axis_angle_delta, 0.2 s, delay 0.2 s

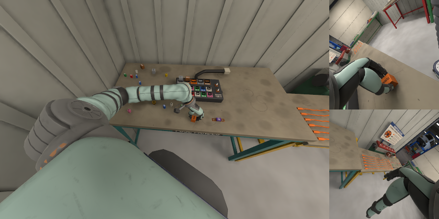R 357 -473 377, 0 0 -100, 91 -42 0, 81, tips 13 -10 103, 18 89 104, 3 90 105. L 408 87 27, -1 0 -100, -30 96 0, 20, tips 13 -21 105, 18 -53 105, 3 -54 105. Base. Camera 72 40 576, 44 33 -83, 57 -82 -2

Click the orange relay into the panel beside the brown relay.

left position: 0.1 0.1 2.6; rotation: -0.25 -0.14 0.96 1.6; gripper: 0.4; thumb: 0.2 -2.2 -0.8; index: -0.1 1.4 -0.5; middle: 0.0 0.7 -0.3
base: 0.0 0.0 0.0
